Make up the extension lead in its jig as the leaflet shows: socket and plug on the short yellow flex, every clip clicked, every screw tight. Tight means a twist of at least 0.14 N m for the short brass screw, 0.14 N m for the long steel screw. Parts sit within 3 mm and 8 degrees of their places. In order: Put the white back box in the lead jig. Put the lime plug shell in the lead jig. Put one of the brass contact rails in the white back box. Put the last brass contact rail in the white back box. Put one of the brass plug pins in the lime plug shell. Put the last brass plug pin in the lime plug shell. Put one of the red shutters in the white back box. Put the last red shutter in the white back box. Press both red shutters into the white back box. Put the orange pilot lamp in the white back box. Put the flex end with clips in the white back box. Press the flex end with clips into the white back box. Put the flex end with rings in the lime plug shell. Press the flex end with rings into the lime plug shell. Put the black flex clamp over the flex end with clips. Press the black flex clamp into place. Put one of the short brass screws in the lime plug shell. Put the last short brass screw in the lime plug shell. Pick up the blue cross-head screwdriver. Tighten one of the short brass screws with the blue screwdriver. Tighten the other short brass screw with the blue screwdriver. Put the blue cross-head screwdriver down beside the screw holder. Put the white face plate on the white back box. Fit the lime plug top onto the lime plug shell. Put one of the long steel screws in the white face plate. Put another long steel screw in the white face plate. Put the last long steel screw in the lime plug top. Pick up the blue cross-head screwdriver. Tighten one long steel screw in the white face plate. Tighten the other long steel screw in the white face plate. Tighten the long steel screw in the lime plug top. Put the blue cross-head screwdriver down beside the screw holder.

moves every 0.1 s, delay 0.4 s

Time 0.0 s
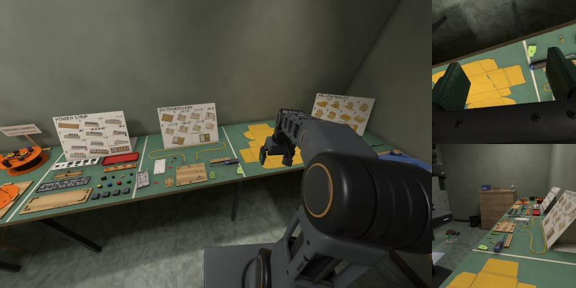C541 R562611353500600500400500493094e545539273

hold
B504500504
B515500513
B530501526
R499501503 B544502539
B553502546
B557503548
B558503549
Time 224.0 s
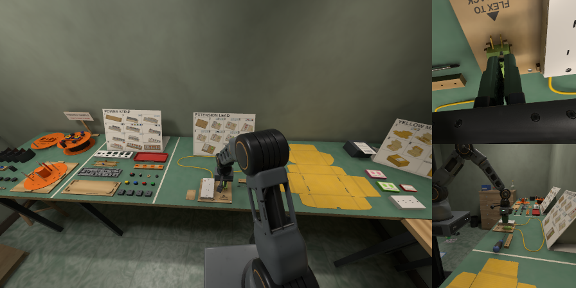C541 R505672362500600500400500504006e523557309

hold
hold
R500505497
R500510493
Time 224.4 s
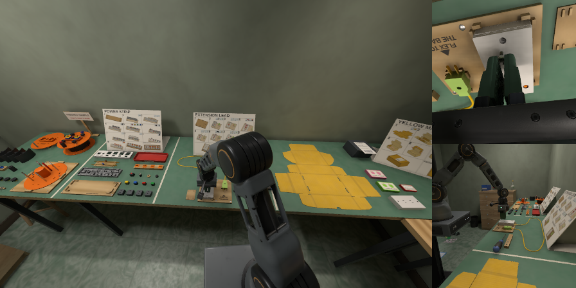C541 R490672356500600500400500504006e518558307

R499511495
R500509498
R500506500
hold
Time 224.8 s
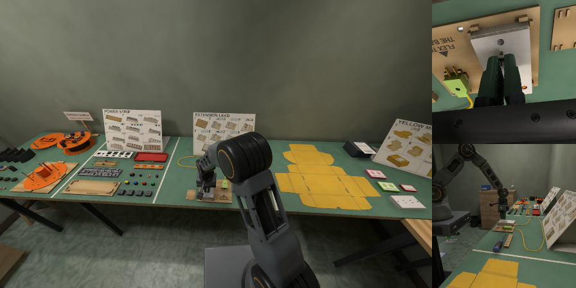C541 R490673355500600500400500504006e517558307

hold
hold
R500501500
hold
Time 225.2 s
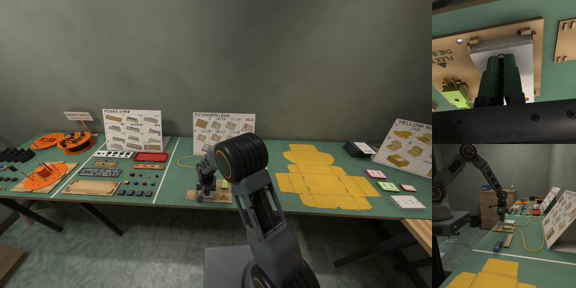C541 R490676354500600500400500504006e516559308

R500501500
hold
hold
R501500500500500500510
R501500500500500500507
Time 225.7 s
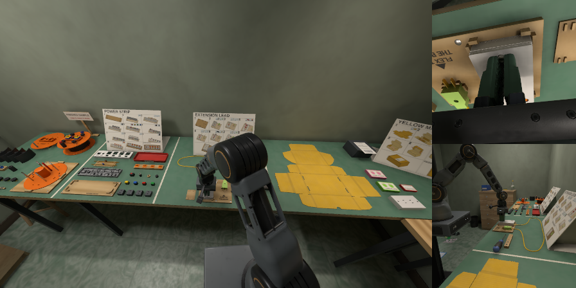C541 R490677354500600500400500504006e516560309

hold
hold
hold
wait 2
R500497500
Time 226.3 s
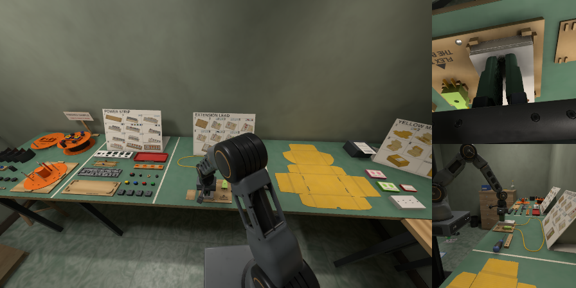C541 R490677354500600500400500504013e516560309

R500495500
R500496500
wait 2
R504489502500500500503
R512481505
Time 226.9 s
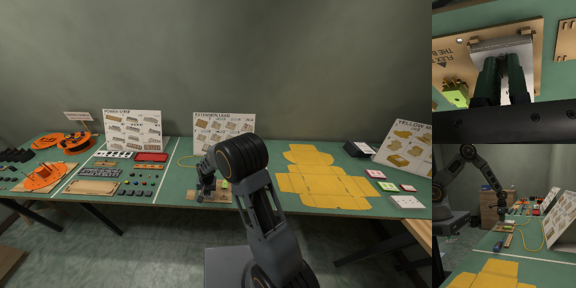C541 R490676354500600500400500504013e516559308

R531486511
R548497518
R557503523499500500503
R559503523
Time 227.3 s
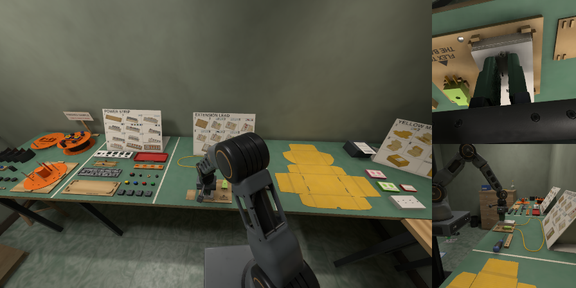C541 R491672355500600500400500504013e519557306

R560503523
R560503523
R560503524
R560503523
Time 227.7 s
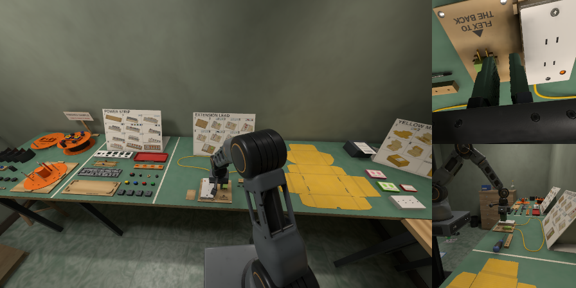C541 R511671363499600499400499504016e530557311

R560503523
R556504522
R543508517
R528511511
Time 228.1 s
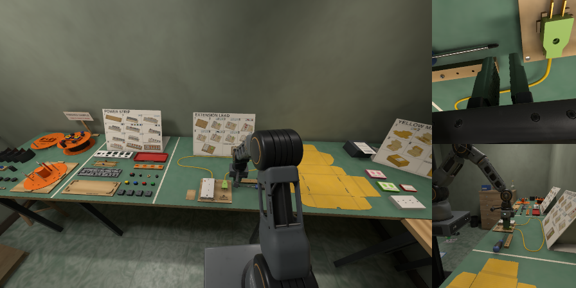C541 R534672372499600499400499504016e539559315

R513508506
R504503502
hold
hold
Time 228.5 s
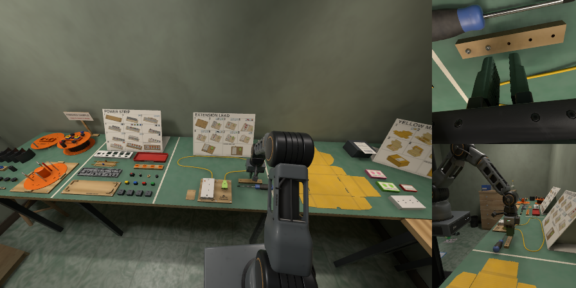C541 R558675381499600499400499504016e551566321

R500508498
R500515496
R500515496
R500511498501500500500
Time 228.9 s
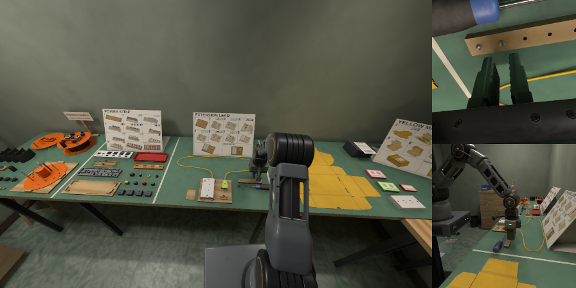C541 R560676382500600499400500504016e552567322

R500507500
hold
R500501500500500500484
hold
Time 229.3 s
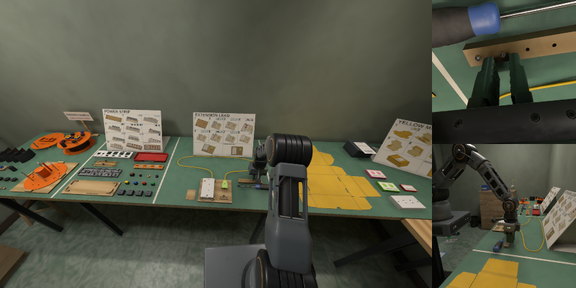C541 R560681381500600500400500504016e552569324

hold
hold
hold
hold
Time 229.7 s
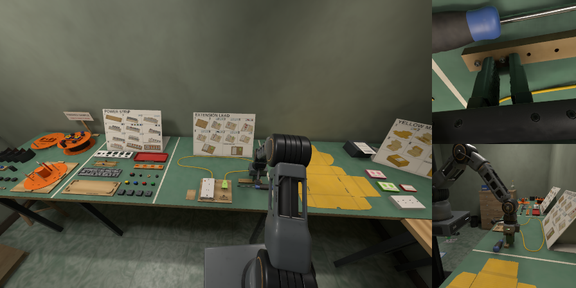C541 R560682381500600500400500504016e552569324

hold
hold
R499486501
R493473501
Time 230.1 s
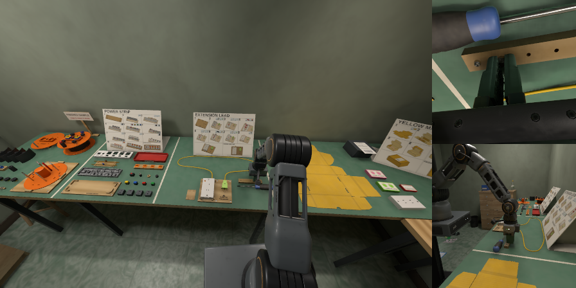C541 R560682381500600500400500504006e552569324

R471473500
R448483500
R434492501
R431497501
R430500501
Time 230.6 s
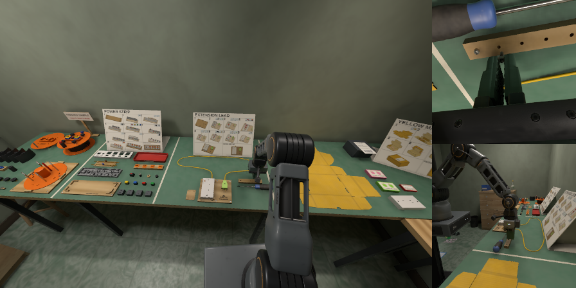C541 R558675381500600500400500504006e551566322

R430501501
R430500502
R432500502
R441501501
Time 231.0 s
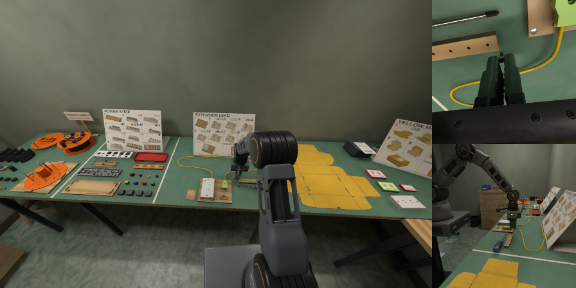C541 R526672381500600500400500504006e534564319

R453500501
R474500501
R491500500
R500500500500500500500
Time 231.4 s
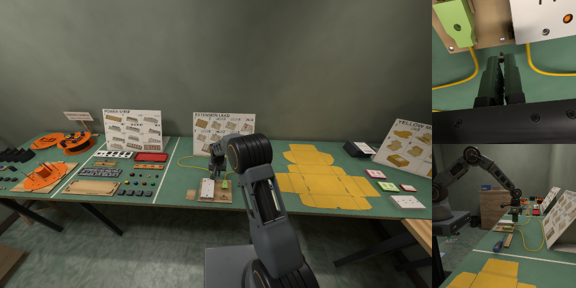C541 R498672381500600500400500504006e521568319

hold
hold
R500504496
R500507492
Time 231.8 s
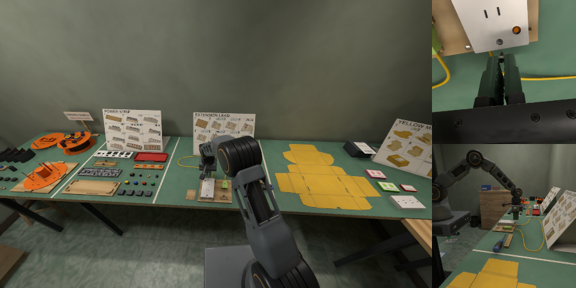C541 R491672381500600500400500504006e518570319

R500507494
R501506498
R501507500
R500506500
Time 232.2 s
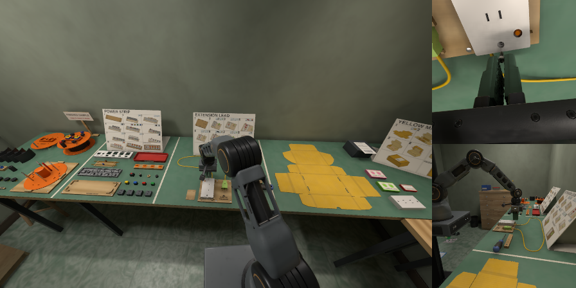C541 R491673379500600500400500504006e517569319

R500504500
hold
R500500500
hold
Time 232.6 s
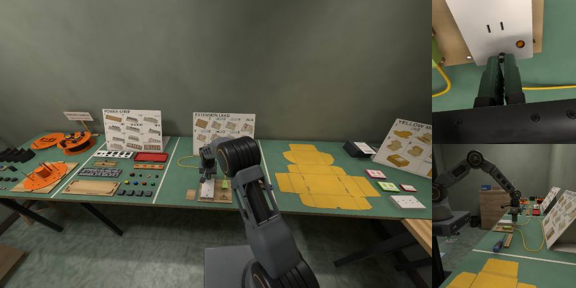C541 R491676379500600500400500504006e517570320

hold
R500501500
R500502500
hold
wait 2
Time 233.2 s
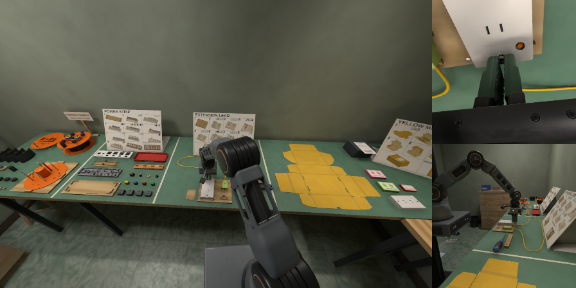C541 R491676379500600500400500504006e517571320

R500500500500500500510
R500500500500500500507
hold
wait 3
R500498500
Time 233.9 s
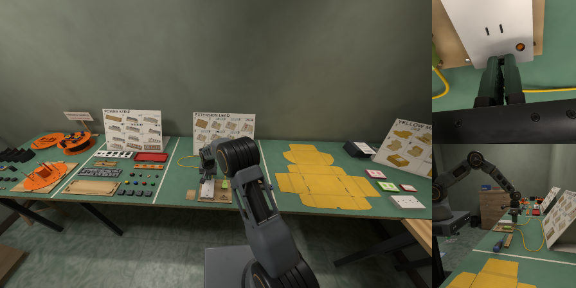C541 R491677379500600500400500504008e517571320

R500495500
R500495500
hold
hold
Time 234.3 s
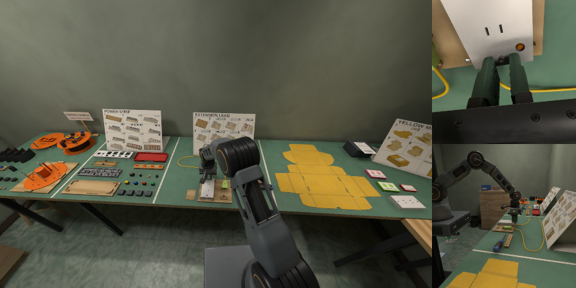C541 R491677379500600500400500504015e517571320

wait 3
R505489500
R514481500
R534486501
R552498502
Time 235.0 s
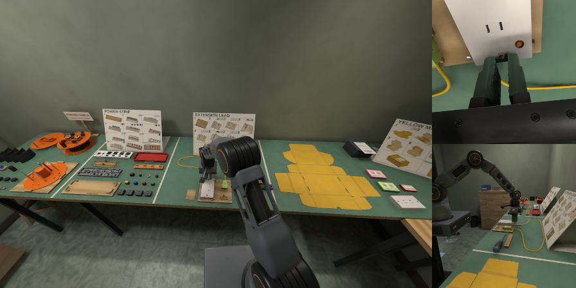C541 R491675379500600500400500504013e517570320

R562503502
R564503501
R564502501
R564502502
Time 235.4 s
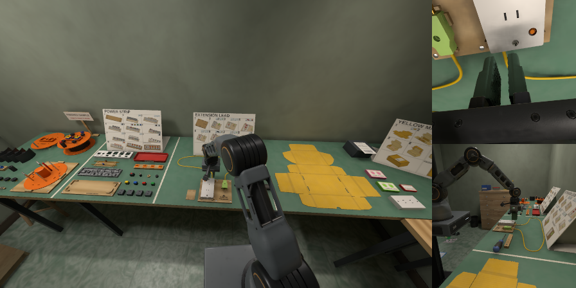C541 R501670379500600500400500504013e524565318

R565503502
R564503502
R563503502
R560504502
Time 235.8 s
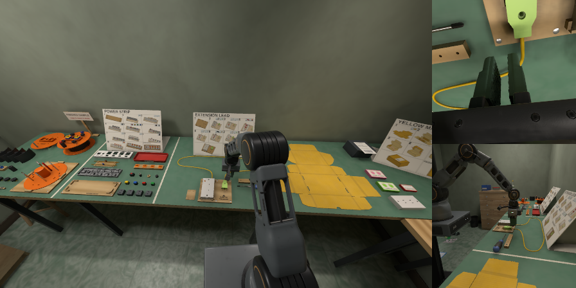C541 R525671380500600500400500504013e534563319

R547508502500500500500
R530511501
R514508501
hold
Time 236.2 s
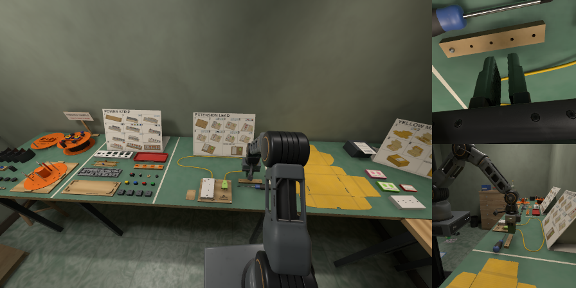C541 R556673382500600500400500504013e551565320

hold
hold
hold
R499507497
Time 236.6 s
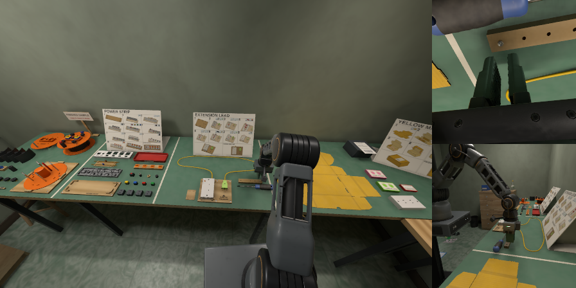C541 R567676382500600500400500504013e555567322

R499514495
R500516496
R500512498
R500507500
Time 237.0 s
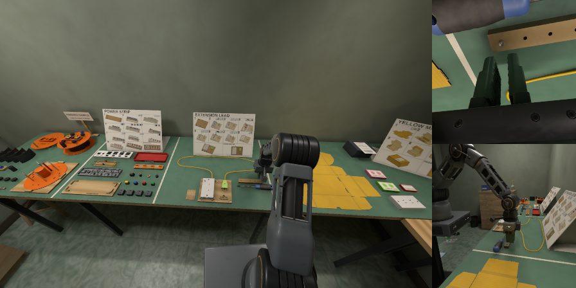C541 R567676382500600500400500504013e555568322

hold
hold
R500501500500500500487
hold
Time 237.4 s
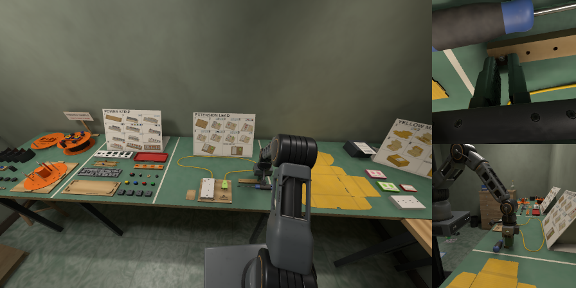C541 R567682381500600500400500504013e555570324

hold
hold
hold
hold
hold
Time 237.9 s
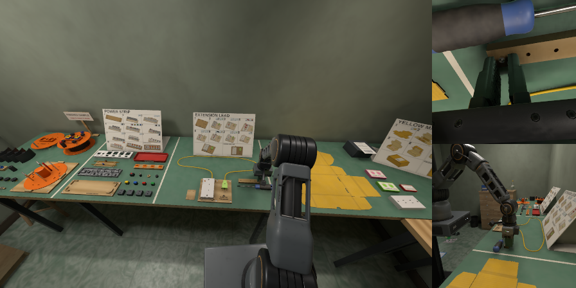C541 R567682381500600500400500504013e555570324

hold
R499486500
R494473500
R473474498
R449484495
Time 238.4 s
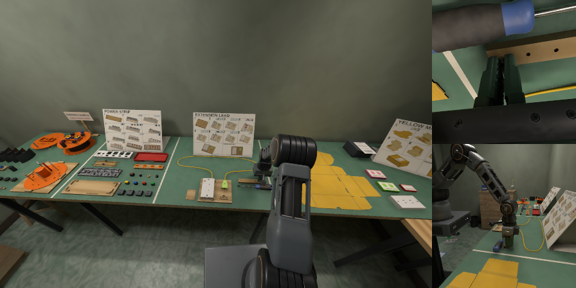C541 R567682381500600500400500504006e555570324

R435494494
R431499493
R432502493
R434502493
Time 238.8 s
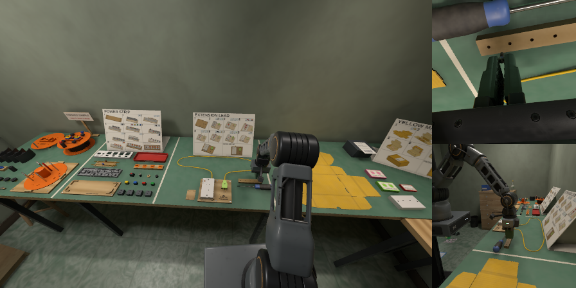C541 R556673380500600500400500504006e549563319

R443502494
R455501496
R475501498
hold
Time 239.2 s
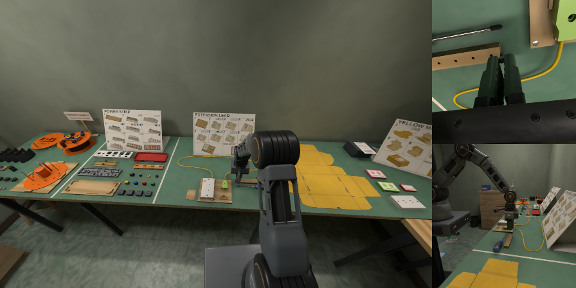C541 R527673376500600500400500504006e535562317

R500500500
hold
R500501500
R500504496
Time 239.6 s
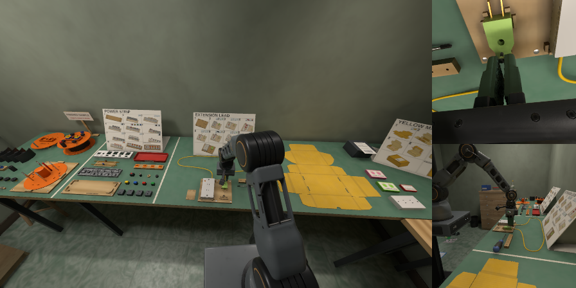C541 R515673375500600500400500504006e529562317

R500507493
R499508495
R500508498
R500508500
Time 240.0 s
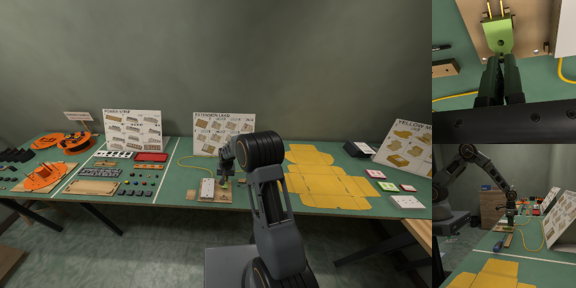C541 R514674374500600500400500504006e529562317

R500507500
R500504500
hold
hold
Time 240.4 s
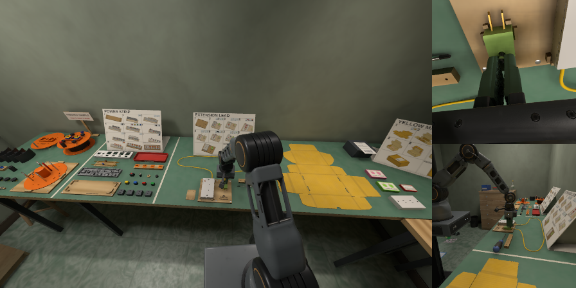C541 R514677373500600500400500504006e528564318

hold
R500500500500500500510
R500500500500500500507
hold
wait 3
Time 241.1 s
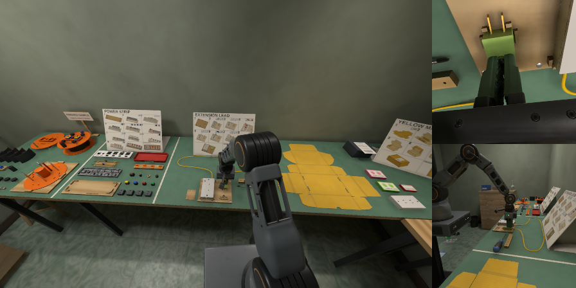C541 R514678373500600500400500504006e528564318

R500498500
R500496500
R500495500
hold
hold
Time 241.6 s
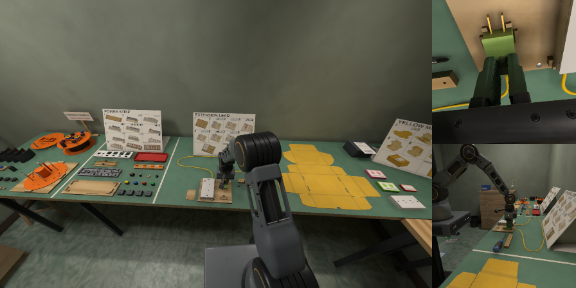C541 R514678373500600500400500504013e528564318

hold
R504490499500499500533
R512481499500494500500
R531485497500480500500
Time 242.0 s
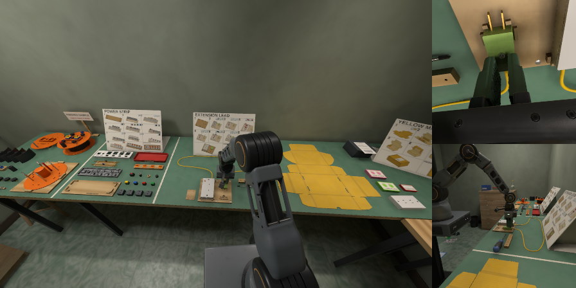C541 R514677373500600500400500504013e528563318

R549497495500465500500
R560502494500458500500
R563502493500456500500
R564502493500455500500
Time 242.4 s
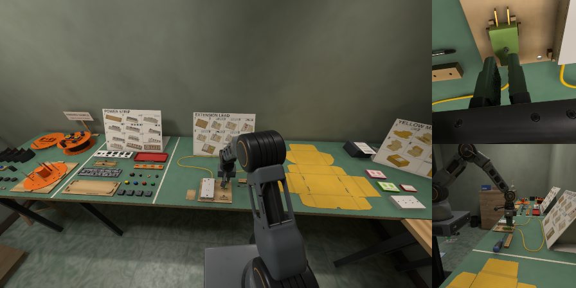C541 R518672373500600500400500496013e532560315

R565503493500455500500
R565503493500455499500
R562503493500456499500
R553502495500462500500
